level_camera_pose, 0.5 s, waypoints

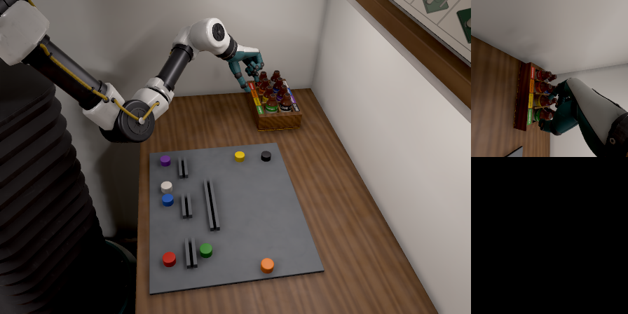R 67 602 992, 45 87 -20, 43 -1 90, 31, tips 15 15 124, 15 79 125, 6 43 74, -9 40 65, -21 38 59. Base. Camera 735, 2 67 74, 100 -3 0
R517650498545587480543499590031t500500500i500500500m500500500r500500500l500500500 B500500500

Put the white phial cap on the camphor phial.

R488653456530587461579500561031r499501500l500501501
